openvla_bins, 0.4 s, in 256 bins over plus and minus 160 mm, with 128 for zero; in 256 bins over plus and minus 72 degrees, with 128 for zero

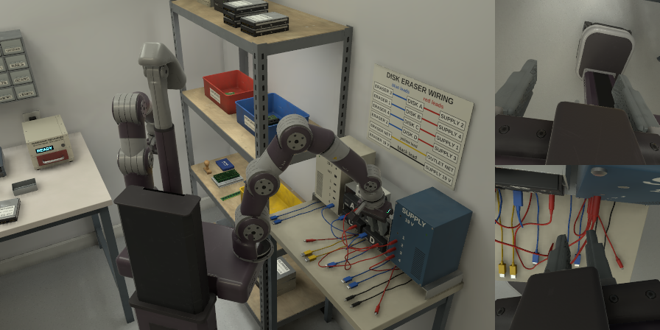R 422 203 1475, 30 74 61, 68 28 -68, 22. L -326 13 1758, 3 86 51, 95 13 -29, 94. Base. Camera 1138, -4 -86 -51

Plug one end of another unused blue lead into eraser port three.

69 110 163 108 75 106 60 128 128 128 128 128 128 255 128 128 128
